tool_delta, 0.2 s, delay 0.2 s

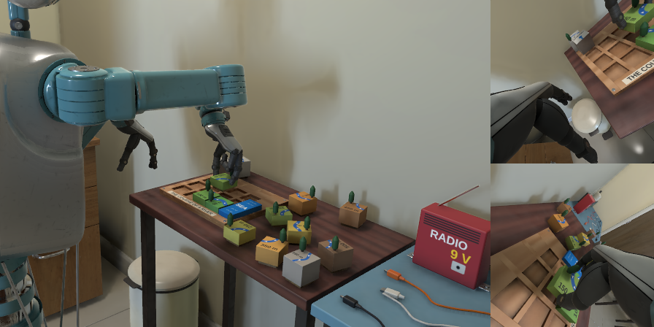R -32 487 1275, -12 98 -12, 69 0 -72, 31, tips 14 15 125, 15 77 126, 6 45 63. L -280 501 1368, -11 99 -13, -63 -17 -75, 96, tips 15 12 123, 21 -106 124, 4 -106 125. Base. Camera 559, 2 33 94, 100 -5 0

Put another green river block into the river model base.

R500497506501500502484t501517498i502483497m500500500 L500500500 B500500500
